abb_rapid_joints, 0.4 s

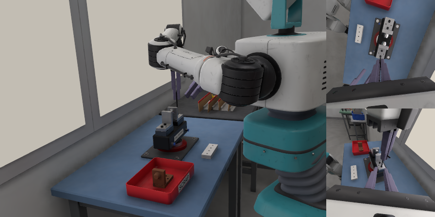R joints 67 44 -56 82 -63 74 -59, 531 -99 1050, 0 82 -58, 100 -1 0, 24. L joints 99 -4 -84 50 -87 100 -168, 542 -26 1057, 0 1 -100, 68 73 0, 4. Torso joints 392. Base. Camera -344 812 1355, 73 -63 -27, -66 -75 -6
T_ROB_R: MoveAbsJ [66.9,44.0,-56.5,82.4,-62.7,74.1,-59.2], vmax, fine, tool0;
T_ROB_R: g_MoveTo 23.7;
T_ROB_L: MoveAbsJ [98.8,-3.6,-84.4,50.2,-86.6,99.8,-168.4], vmax, fine, tool0;
T_ROB_L: g_MoveTo 4.2;
Set_torso [391.9];
Set_base [0.0,0.0,0.0];

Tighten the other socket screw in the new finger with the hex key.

T_ROB_L: MoveAbsJ [99.7,-3.7,-84.4,49.1,-85.7,100.3,-141.0], vmax, fine, tool0;
T_ROB_L: g_MoveTo 0.4;
Set_base [-0.1,0.0,0.0];
